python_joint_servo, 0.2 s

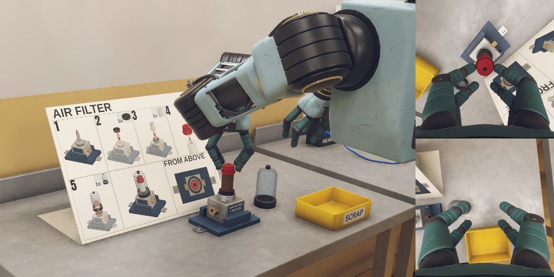R joints 73 63 -88 116 -125 68 -29, 512 -245 176, 43 -1 -90, -2 -100 0, 50, tips 18 -33 131, 19 33 131, -19 33 131, -19 -33 131. L joints 59 3 -63 68 -129 98 103, 509 -9 142, 0 1 -100, 67 74 1, 29, tips 18 22 130, 19 -23 131, -19 -18 130, -19 18 129. Torso joints 831. Base. Camera -535 913 585, 75 -61 -27, -62 -78 6
right.servo_j([1.272, 1.096, -1.532, 2.018, -2.184, 1.185, -0.509])
right.gripper.move(0.050)
right.move_thumb(0.018, -0.033, 0.131)
right.move_index(0.019, 0.033, 0.131)
right.move_middle(-0.019, 0.033, 0.131)
right.move_ring(-0.019, -0.033, 0.131)
left.servo_j([1.022, 0.054, -1.098, 1.194, -2.253, 1.719, 1.789])
left.gripper.move(0.029)
left.move_thumb(0.018, 0.022, 0.130)
left.move_index(0.019, -0.023, 0.131)
left.move_middle(-0.019, -0.018, 0.130)
left.move_ring(-0.019, 0.018, 0.129)
torso.move(0.831)
base.move(0.000, 0.000, 0.000)

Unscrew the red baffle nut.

right.servo_j([1.273, 1.096, -1.531, 2.018, -2.180, 1.185, -0.511])
right.move_thumb(0.018, -0.034, 0.130)
left.servo_j([1.060, 0.085, -1.182, 1.241, -2.165, 1.689, 1.148])
left.move_thumb(0.018, 0.022, 0.131)
left.move_index(0.019, -0.022, 0.131)
left.move_middle(-0.019, -0.022, 0.131)
left.move_ring(-0.019, 0.023, 0.130)
